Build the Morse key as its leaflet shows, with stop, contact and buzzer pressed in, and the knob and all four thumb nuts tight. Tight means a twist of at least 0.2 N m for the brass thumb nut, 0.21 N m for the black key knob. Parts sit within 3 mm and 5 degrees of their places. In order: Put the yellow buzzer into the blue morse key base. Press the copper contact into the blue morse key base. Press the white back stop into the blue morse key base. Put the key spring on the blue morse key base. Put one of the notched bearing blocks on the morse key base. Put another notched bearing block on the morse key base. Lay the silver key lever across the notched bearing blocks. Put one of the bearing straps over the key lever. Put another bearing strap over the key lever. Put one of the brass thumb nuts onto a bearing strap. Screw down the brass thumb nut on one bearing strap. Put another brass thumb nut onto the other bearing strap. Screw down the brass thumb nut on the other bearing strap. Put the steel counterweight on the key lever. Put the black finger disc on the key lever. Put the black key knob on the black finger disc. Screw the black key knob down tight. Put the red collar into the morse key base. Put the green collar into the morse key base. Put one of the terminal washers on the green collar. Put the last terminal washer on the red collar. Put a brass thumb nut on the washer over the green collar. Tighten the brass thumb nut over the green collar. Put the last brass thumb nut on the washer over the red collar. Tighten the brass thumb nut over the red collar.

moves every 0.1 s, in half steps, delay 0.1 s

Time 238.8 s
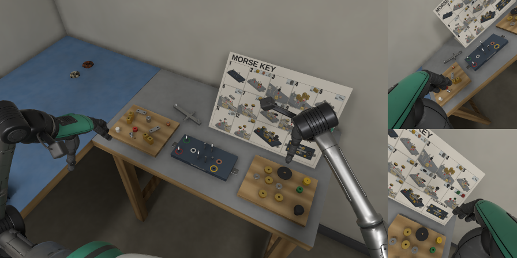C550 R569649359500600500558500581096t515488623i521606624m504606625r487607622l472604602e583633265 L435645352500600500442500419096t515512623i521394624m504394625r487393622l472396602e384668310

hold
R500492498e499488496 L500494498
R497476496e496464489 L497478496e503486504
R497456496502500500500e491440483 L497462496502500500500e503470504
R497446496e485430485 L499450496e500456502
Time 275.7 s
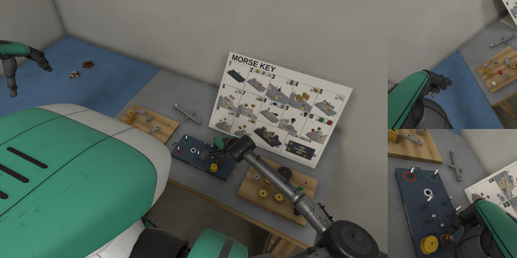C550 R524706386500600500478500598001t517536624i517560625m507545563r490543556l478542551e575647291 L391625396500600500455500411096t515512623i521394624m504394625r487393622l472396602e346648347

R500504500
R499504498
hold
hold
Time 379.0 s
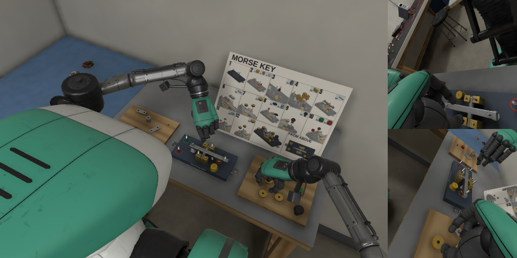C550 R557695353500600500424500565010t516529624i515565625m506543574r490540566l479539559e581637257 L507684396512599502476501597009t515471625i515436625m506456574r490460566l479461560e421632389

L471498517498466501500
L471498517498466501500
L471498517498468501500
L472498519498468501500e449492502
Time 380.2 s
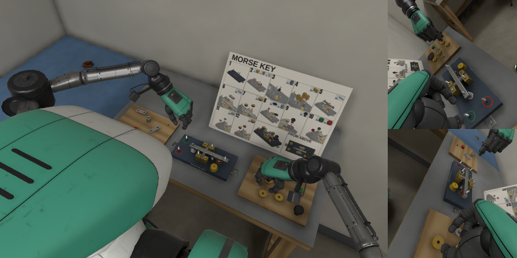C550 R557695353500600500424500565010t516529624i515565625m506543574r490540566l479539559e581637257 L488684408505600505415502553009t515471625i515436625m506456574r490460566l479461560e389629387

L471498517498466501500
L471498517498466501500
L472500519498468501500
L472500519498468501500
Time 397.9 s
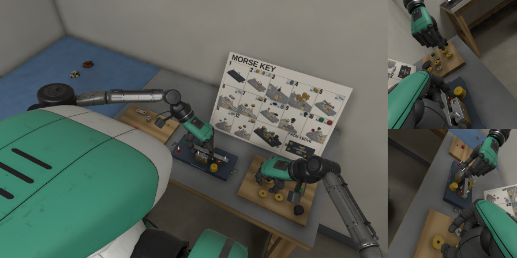C550 R557695353500600500424500565010t516529624i515565625m506543574r490540566l479539559e581637257 L508699387508598483413515547033t515486624i515420625m506456573r490458564l478460557e405641389

L497490499
L498478501r500501501l500500502
L498466501r500501501
L494456505
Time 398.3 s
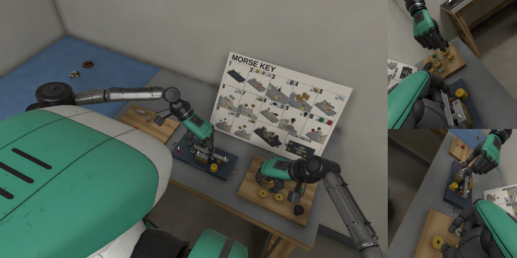C550 R557695353500600500424500565010t516529624i515565625m506543574r490540566l479539559e581637257 L508694387508598483413515547033t515486624i515420625m506456574r490459565l478460559e404640389

L487450514503500501500l501501501
L469460532504498503500
L449480549504496503500e465484498
L436494564505496502500
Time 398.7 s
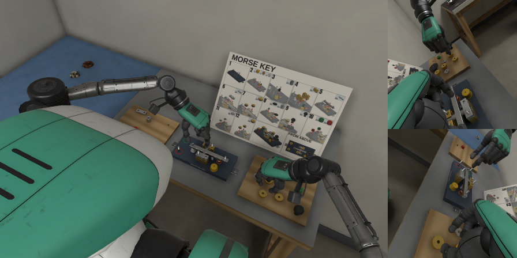C550 R557695353500600500424500565010t516529624i515565625m506543574r490540566l479539559e581637257 L501687394507599485412513546033t515486624i515420625m506456574r490460566l479461560e399636389

L434500572506496503500
L433502575507496505500
L432500573507498505500e470490495
L430498570507498505500
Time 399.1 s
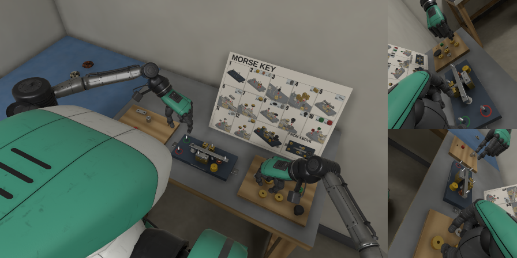C550 R557695353500600500424500565010t516529624i515565625m506543574r490540566l479539559e581637257 L486687410505599490411508545033t515486624i515420625m506456574r490460566l479461560e391635388

L430498570507496505500
L430500570509496504500
L429504568508496503500e484494495
L430504570506496503500
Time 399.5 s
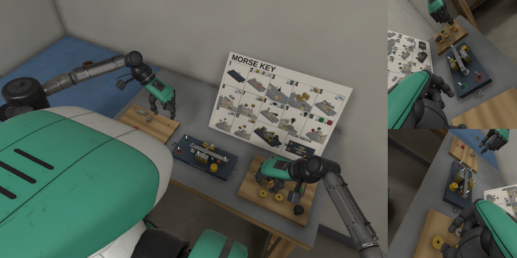C550 R557695353500600500424500565010t516529624i515565625m506543574r490540566l479539559e581637257 L470687425502600496409504542033t515486624i515420625m506456574r490460566l479461560e386634386

L434502572507498505500
L436512567507498505500
L441522560
L450534546
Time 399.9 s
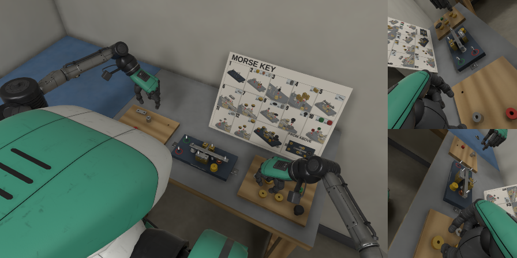C550 R557695353500600500424500565010t516529624i515565625m506543574r490540566l479539559e581637257 L456690440500600500409500541033t515486624i515420625m506456574r490460566l479461560e387635386

L458544533e513510503
L469544523
L477538516
L484528508
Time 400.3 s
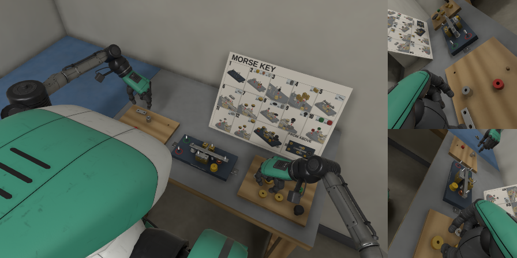C550 R557695353500600500424500565010t516529624i515565625m506543574r490540566l479539559e581637257 L449699445500600500409500541033t515486624i515420625m506456574r490460566l479461560e390638387

L491516505
L495506503
hold
L500500500
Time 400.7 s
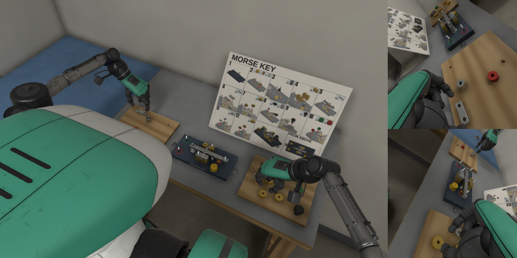C550 R557695353500600500424500565010t516529624i515565625m506543574r490540566l479539559e581637257 L447701446500600500409499541033t515486624i515420625m506456574r490460566l479461560e390639387

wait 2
L500498500
L500500500
L501504502
L502508504
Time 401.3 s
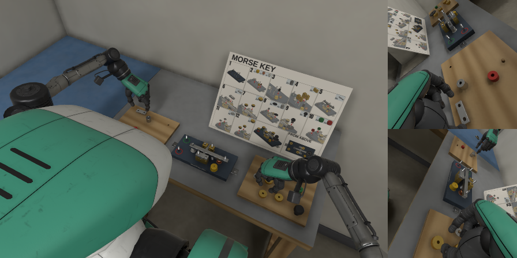C550 R557695353500600500424500565010t516529624i515565625m506543574r490540566l479539559e581637257 L447701446499600500409499541033t515486624i515420625m506456574r490460566l479461560e391639387

L504508503
L503510501
L500512500
L499512498
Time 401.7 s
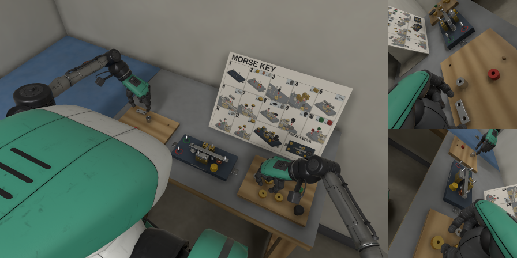C550 R557695353500600500424500565010t516529624i515565625m506543574r490540566l479539559e581637257 L448704447499600500409499541033t515486624i515420625m506456574r490460566l479461560e392640387

L499510498
L499508498
L500508500
L500506500
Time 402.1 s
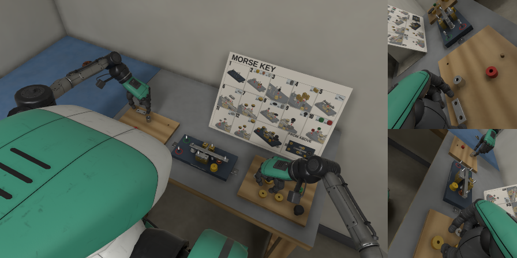C550 R557695353500600500424500565010t516529624i515565625m506543574r490540566l479539559e581637257 L448706446499600500409499541033t515486624i515420625m506456574r490460566l479461560e392641387

L500506500
L500504500
L500504500
L500504500
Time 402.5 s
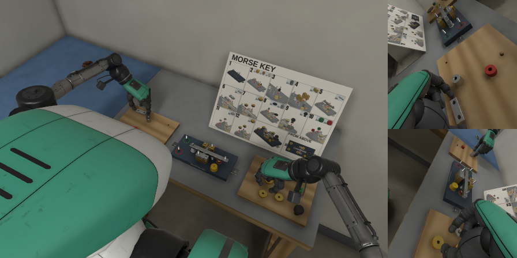C550 R557695353500600500424500565010t516529624i515565625m506543574r490540566l479539559e581637257 L448707447499600500409499541033t515486624i515420625m506456574r490460566l479461560e393642387

L500504500
L500506500
hold
Li499499500
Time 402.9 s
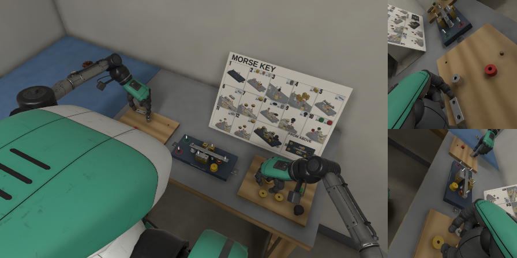C550 R557695353500600500424500565010t516529624i515565625m506543574r490540566l479539559e581637257 L448708447500600500409500541032t515486624i515421625m506456574r490460566l479461560e393642387

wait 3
L498504501500500500500
hold
Li500499501
Li500499501
hold
Lt500497500i500503500
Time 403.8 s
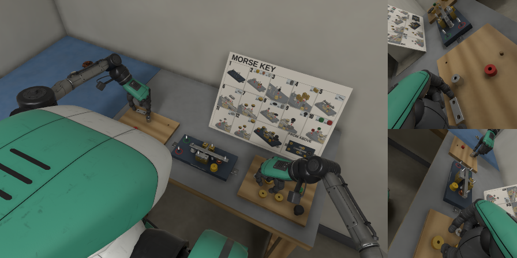C550 R557695353500600500424500565010t516529624i515565625m506543574r490540566l479539559e581637257 L448707447500600500409500541033t515486624i515421626m506456574r490460566l479461560e393642387

Lt500492500i500505499
Lt500490500
Lt500496500i500506500
Lt500499500i500501500
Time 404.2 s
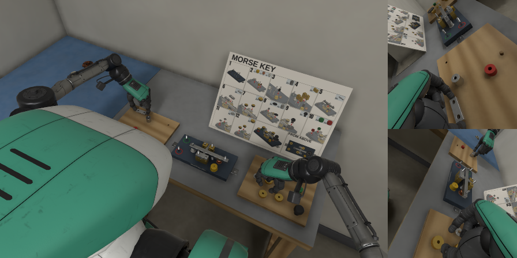C550 R557695353500600500424500565010t516529624i515565625m506543574r490540566l479539559e581637257 L448707447500600500409500541026t515481625i515424625m506456574r490460566l479461560e393642387

Lt500497500i500504500l500500499
Lt500492499i501508499m500500497r500500497l500500498
Lt500490498i501509498l501500497
Lt501488498i502510498m500500497r500500497
Lm500500497r500500497l501500497
L500502500i501510499m500500497
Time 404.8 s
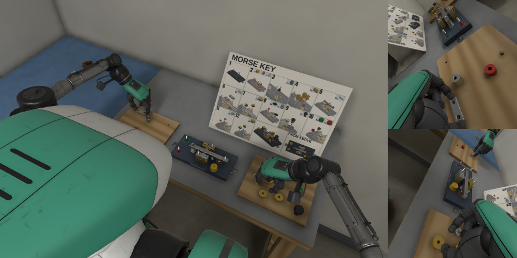C550 R557695353500600500424500565010t516529624i515565625m506543574r490540566l479539559e581637257 L448708447500600500409500541024t515480624i515426625m506456571r490460562l480461557e393642387

L500500500m500500497r500500497l500500498
L500496500m500500497r500499497l500500498
L499494498
L499490498m500500497r500499497l500499498
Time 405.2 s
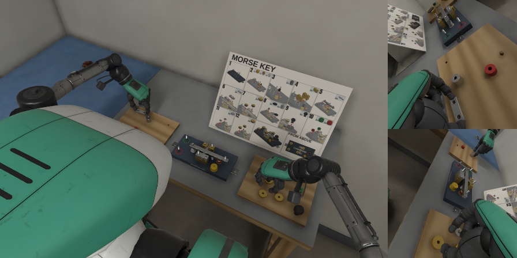C550 R557695353500600500424500565010t516529624i515565625m506543574r490540566l479539559e581637257 L448707447500600500409500541024t515480624i515426625m506456567r490459559l479461554e392642387

L499490498
hold
L500498500m500499498r500499499l500499499
hold
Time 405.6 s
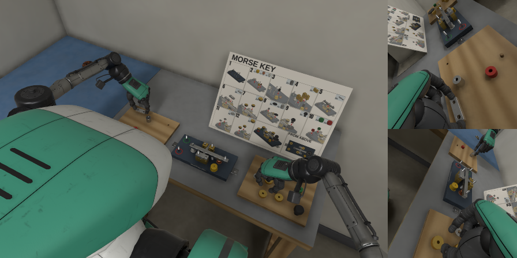C550 R557695353500600500424500565010t516529624i515565625m506543574r490540566l479539559e581637257 L448706447500600500409500541024t515480624i515426625m506455563r490458557l479460552e392641387

hold
L500496500
L500492500r499499499l500499499
L500484500
L500478500
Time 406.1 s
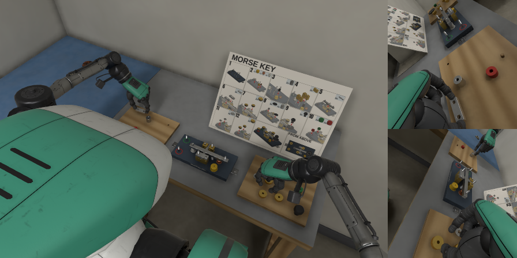C550 R557695353500600500424500565010t516529624i515565625m506543574r490540566l479539559e581637257 L448705447500600500409500541024t515480624i515426625m506455563r490458556l478459551e392641387

L502472499
L502466499
L504458495500502500500e492478502
L511456490
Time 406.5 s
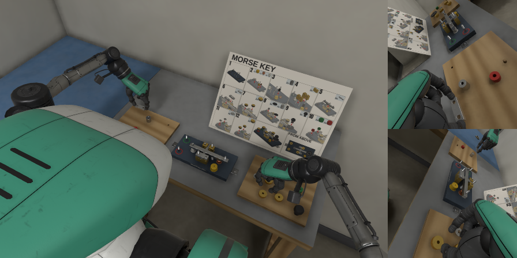C550 R557695353500600500424500565010t516529624i515565625m506543574r490540566l479539559e581637257 L448698447500600500409500541024t515480624i515426625m506455563r489457556l478458550e390637387

L524462481
L537470472
L549482464500502500500
L558494459
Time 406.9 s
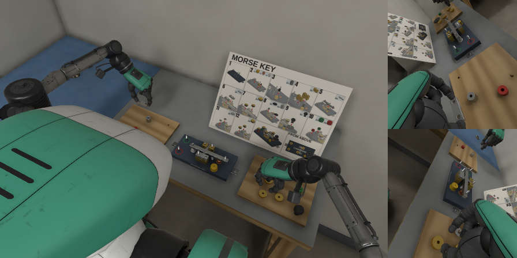C550 R557695353500600500424500565010t516529624i515565625m506543574r490540566l479539559e581637257 L454691442500600501409500542024t515480624i515426625m506455563r489457556l478458550e388635387

L561498457497502499500e508496503
L559498458
L559496458500502500500
L558496456
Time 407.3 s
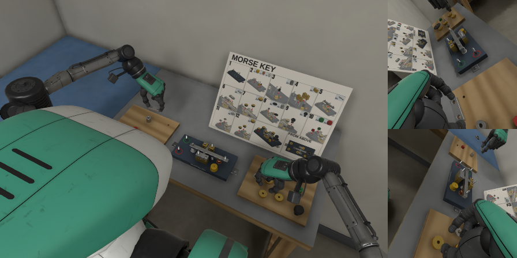C550 R557695353500600500424500565010t516529624i515565625m506543574r490540566l479539559e581637257 L467690433500600499410500543024t515480624i515426625m506455563r489457556l478458550e390635388

L556498455
L556498455499502498500e515496503
L557498453
L557496453500502500500
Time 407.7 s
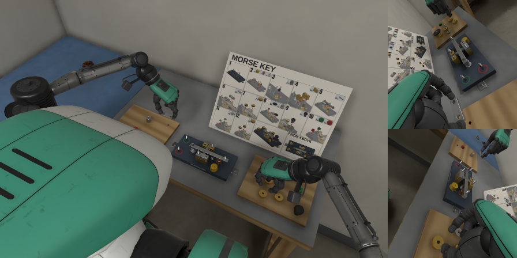C550 R557695353500600500424500565010t516529624i515565625m506543574r490540566l479539559e581637257 L480690423500600500410500545024t515480624i515426625m506455563r489457556l478458550e394634388

L558498452
L559496454
L558498455499502498500e531494504
L555498458
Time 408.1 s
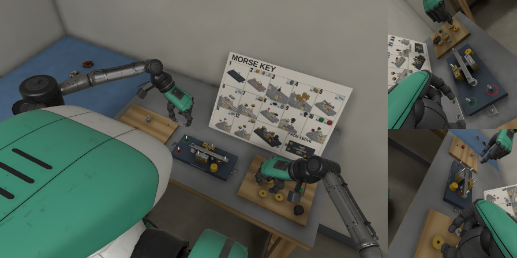C550 R557695353500600500424500565010t516529624i515565625m506543574r490540566l479539559e581637257 L493689413500600499411500545024t515480624i515426625m506455563r489457556l478458550e400634390

L554498461502502499500
L554500461
L550500465500502500500
L544502468
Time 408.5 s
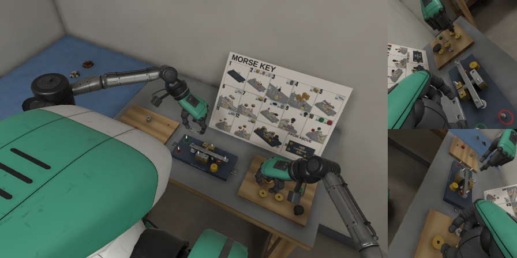C550 R557695353500600500424500565010t516529624i515565625m506543574r490540566l479539559e581637257 L505689405500600500412500547024t515480624i515426625m506455563r489457556l478458550e408634390

L535506473e525496501
L527508479
L521508485
L516508487
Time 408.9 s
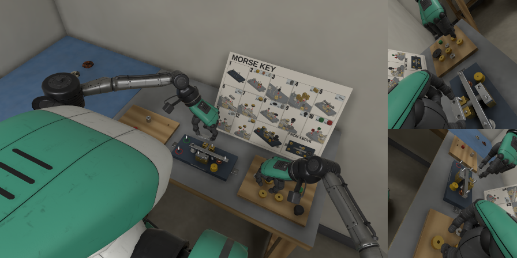C550 R557695353500600500424500565010t516529624i515565625m506543574r490540566l479539559e581637257 L512691399500600500412500547024t515480624i515426625m506455563r489457556l478458550e414634390

L510506493
L504502495
hold
hold
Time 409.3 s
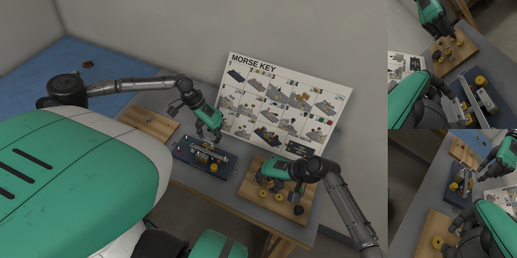C550 R557695353500600500424500565010t516529624i515565625m506543574r490540566l479539559e581637257 L514692398500600500412500547024t515480624i515426625m506455563r489457556l478458550e415634390

L500500500
hold
L500500500500502500500
L500498500
Lt502489498
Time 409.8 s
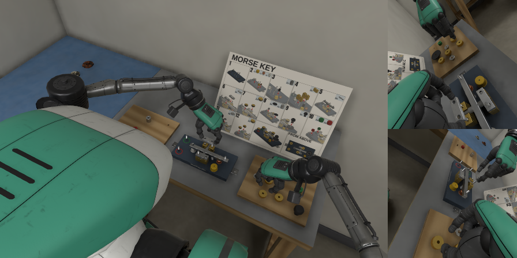C550 R557695353500600500424500565010t516529624i515565625m506543574r490540566l479539559e581637257 L514692398500600500412500548024t515480624i515426625m506455563r489457556l478458550e415634390

L503500501
L503502501
L501506502
L498508501
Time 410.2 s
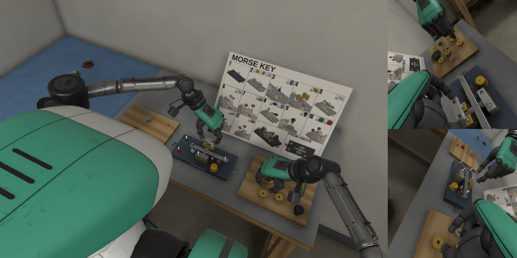C550 R557695353500600500424500565010t516529624i515565625m506543574r490540566l479539559e581637257 L515693398500600500412500548024t516480624i515426625m506455563r489457556l478458550e415635390

L498508501
L500506500
L500506500
L500508500
